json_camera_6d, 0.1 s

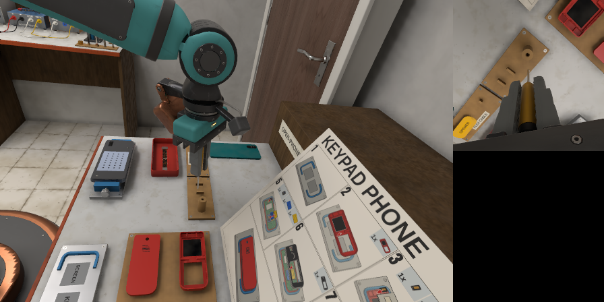R -56 32 513, -11 82 56, -48 45 -75, 14. Camera 450, 15 -81 -57
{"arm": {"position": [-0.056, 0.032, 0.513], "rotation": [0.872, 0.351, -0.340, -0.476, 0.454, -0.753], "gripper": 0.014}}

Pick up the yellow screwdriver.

{"arm": {"position": [-0.107, -0.006, 0.536], "rotation": [0.956, 0.250, -0.154, -0.268, 0.524, -0.808], "gripper": 0.000}}
